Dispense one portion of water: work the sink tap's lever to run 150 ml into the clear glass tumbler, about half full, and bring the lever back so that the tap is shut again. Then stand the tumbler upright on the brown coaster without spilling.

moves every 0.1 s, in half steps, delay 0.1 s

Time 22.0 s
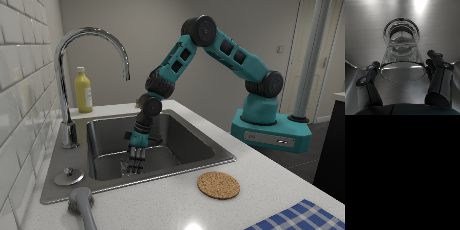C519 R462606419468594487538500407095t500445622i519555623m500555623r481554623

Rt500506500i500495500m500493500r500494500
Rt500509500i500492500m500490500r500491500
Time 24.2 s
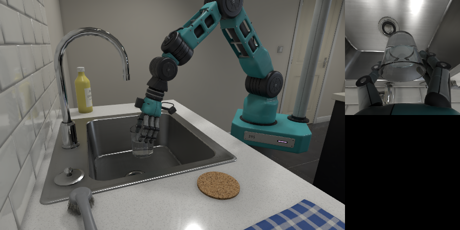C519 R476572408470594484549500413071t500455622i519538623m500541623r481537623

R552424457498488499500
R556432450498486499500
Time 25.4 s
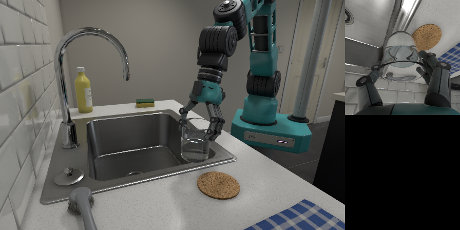C519 R517554368479594473579500439071t500455622i519538623m500541623r481537623

R552500445500484500500
R540500457500486500500
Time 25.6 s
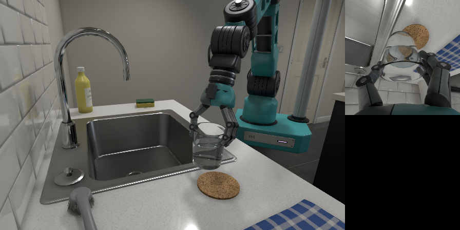C519 R524554360481594471584500445071t500456622i519538623m500541623r481536623

R528500470500490500500
R516498482
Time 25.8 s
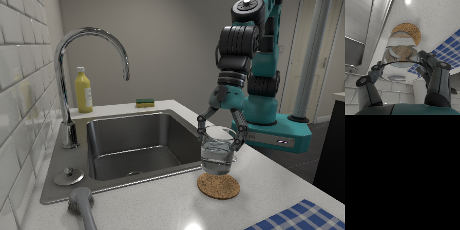C519 R528554356482594471586500449071t500456622i519538623m500541623r481536623

R507498492
hold
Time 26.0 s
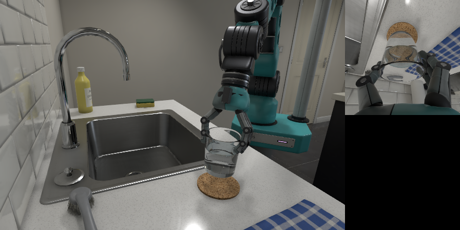C519 R528554355483594471586500449071t500456622i519538623m500541623r481536623

hold
hold
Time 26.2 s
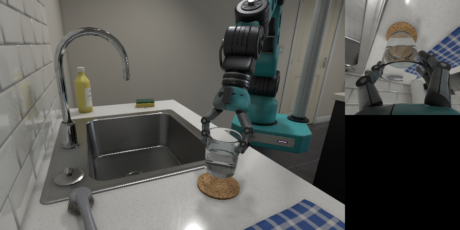C519 R529554355483594471586500449071t500456622i519538623m500541623r481536623

R498504499
R498510496
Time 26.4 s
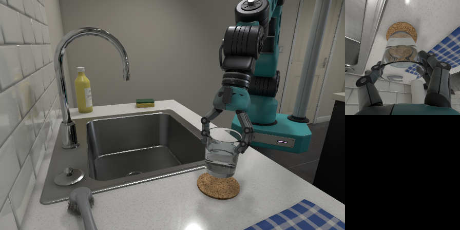C519 R528554355483594471586500449071t500456622i519538623m500541623r481536623

R497520493
R497524493
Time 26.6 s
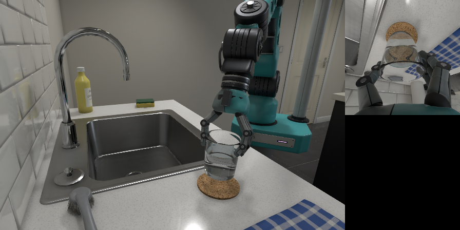C519 R528557354483594471586500449071t500456622i519538623m500541623r481536623

R498526496
R498522499
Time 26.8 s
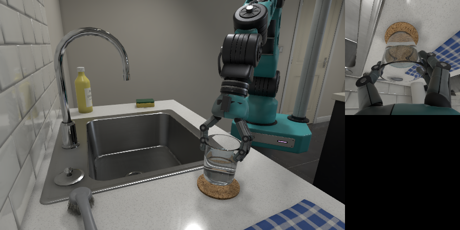C519 R528559354483594471586500449071t500456622i519538623m500541623r481536623

R499514502
R500510500
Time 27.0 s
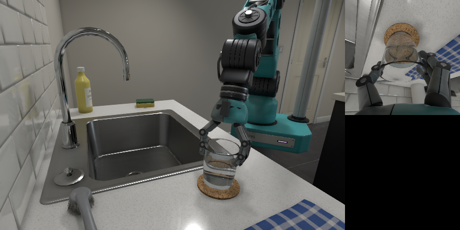C519 R528562354483594471586500449071t500456622i519538623m500541623r481536623

R500506500
hold
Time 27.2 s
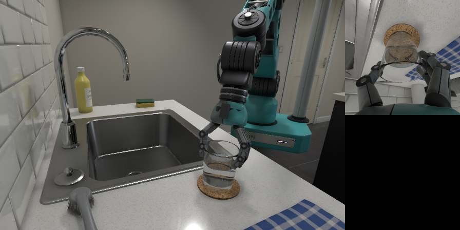C519 R528562354483594470586500449071t500455622i519538623m500541623r481536623

hold
hold
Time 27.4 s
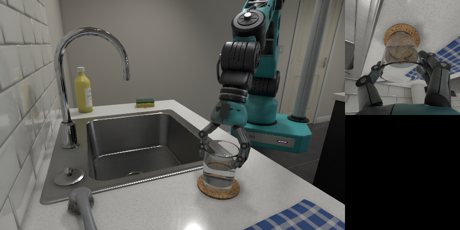C519 R528562354483594470586500449071t500455622i519538623m500541623r481536623

R500504500t500509500i500495500m500493500r500496500
Rt500499500i500500501m500500501r500500501
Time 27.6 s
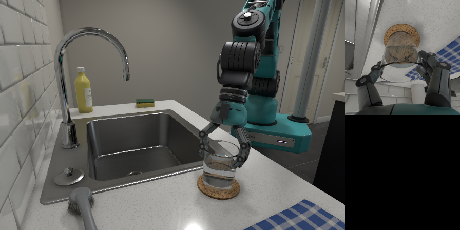C519 R528562354483594470586500449071t500455622i519538623m500541623r481536623

Ri500501500m500501500r500501500
hold
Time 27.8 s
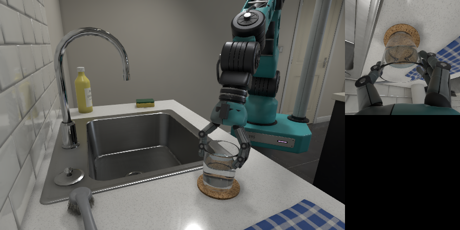C519 R528563354483594470586500449074t500454621i519539623m500542624r481537624

Rt500500501i500501500m500501500r500501500
Ri500501500r500502500
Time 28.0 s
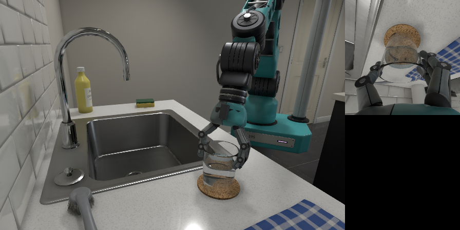C519 R527563354483594471586500449075t500453621i519540623m500543623r481538623

Rt500497500i500505500m500505500r500505500
Rt500494500i500509500m500508500r500511500
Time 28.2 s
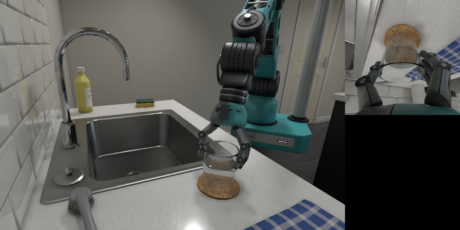C519 R527563354483594471586500449077t500452622i519540623m500543623r481539623

Rt500491500i500511500m500509500r500513500
Rt500492500
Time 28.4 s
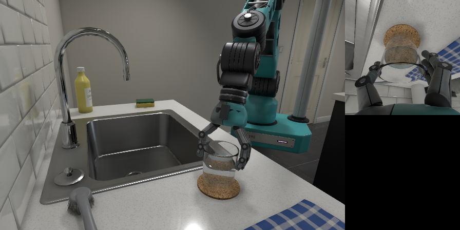C519 R528563354483594471586500449085t500448622i519546624m500548624r481545624

Rt500498500m500502500
Rt500502500
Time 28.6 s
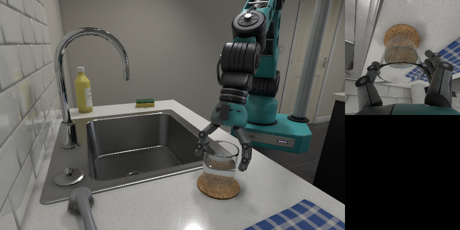C519 R528563354483594471586500449094t500444622i519551623m500552624r481551624

hold
hold
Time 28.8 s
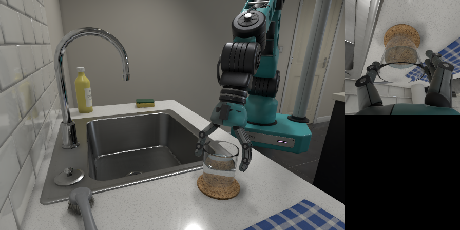C519 R528563354483594471586500449091t500446622i519552623m500552624r481552624

R502494504t500498500i500503500m500503500r500503500
R505486508t500497500
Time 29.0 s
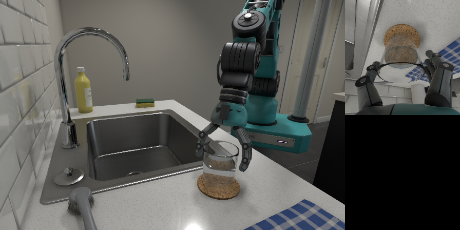C519 R528563354483594471586500449091t500446622i519552623m500552624r481552624

R510468518t500497500i500504500m500503500r500503500
R517446529t500496500i500504500m500504500r500504500
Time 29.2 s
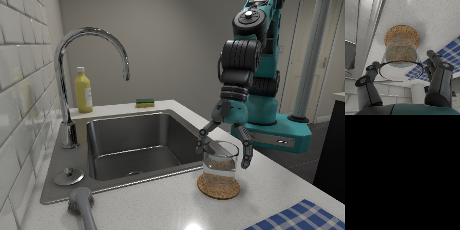C519 R528561355483594471586500449096t500444622i519554623m500555624r481555623

R525428543m500502500r500502500
R534424556t500495500i500504500m500504500r500504500
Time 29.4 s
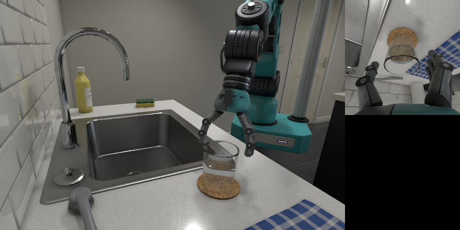C519 R531552360482594470586500449101t500442622i519557623m500557624r481557623

R537426562t500498500i500501500m500502500r500502500
R537436559t500496500i500504500m500504500r500504500
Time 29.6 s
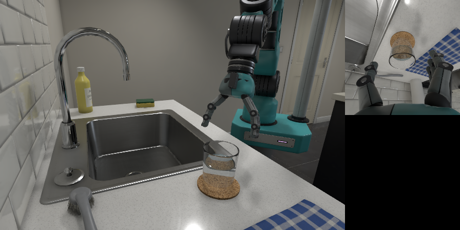C519 R534546365482594470586500449104t500440622i519559623m500559623r481559623

R529450548t500497500m500503500r500503500
R520468533t500497500i500503500
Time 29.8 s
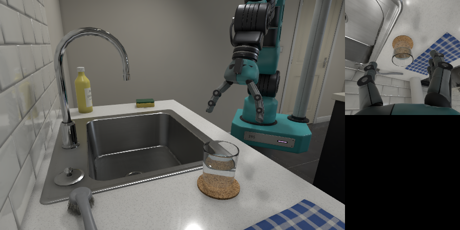C519 R538540371482594470586500449106t500438622i519561623m500561623r481561623

R510484518r500501500
R503494507
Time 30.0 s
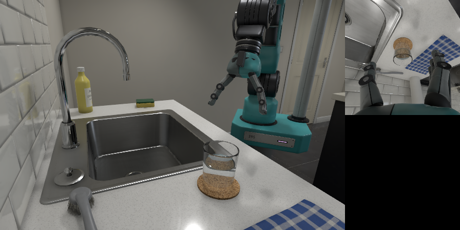C519 R540537374482594470586500449106t500436621i519563623m500563623r481563623

hold
hold
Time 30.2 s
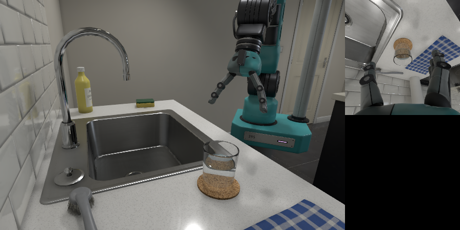C519 R540537374482594471586500449106t500436621i519563623m500563623r481563623

hold
R500500500
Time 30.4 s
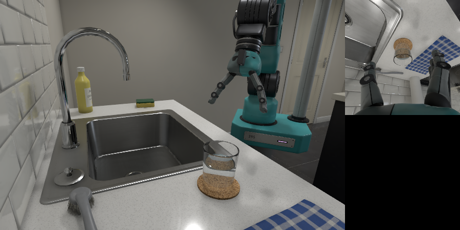C519 R540537374483594471586500449106t500436622i519563623m500562623r481563623

hold
hold
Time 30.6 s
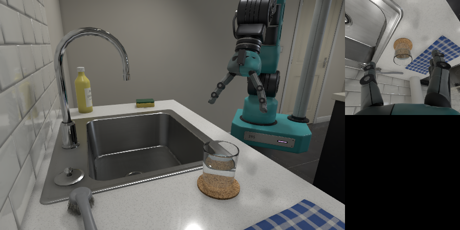C519 R540536374483594471586500449106t500436622i519563623m500562623r481563623

hold
hold
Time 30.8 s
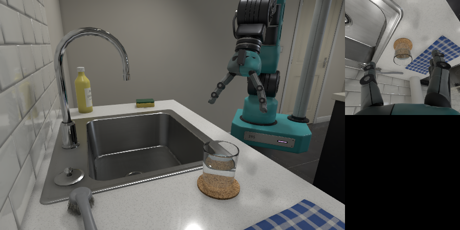C519 R540536374483594471586500449106t500436622i519563623m500562623r481563623

hold
hold
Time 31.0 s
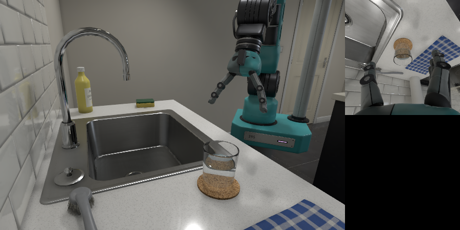C519 R540536374483594471586500449106t500436622i519563623m500562623r481563623

hold
hold
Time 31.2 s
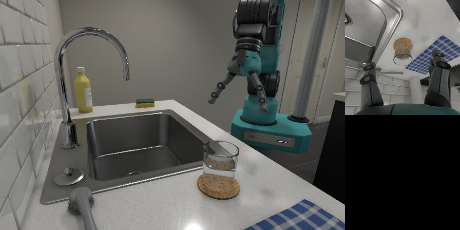C519 R540536374483594471586500449106t500436622i519563623m500562623r481563623

hold
hold
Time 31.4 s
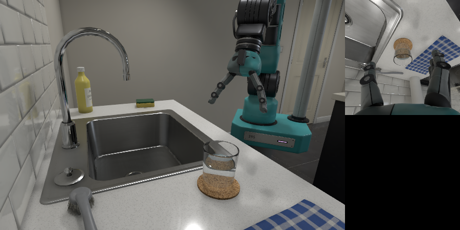C519 R540536374483594471586500449106t500436622i519563623m500562623r481563623

hold
hold
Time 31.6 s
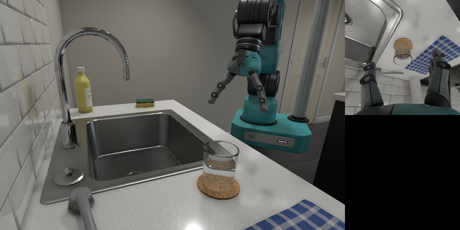C519 R540536374483594471586500449106t500436622i519563623m500562623r481563623

done
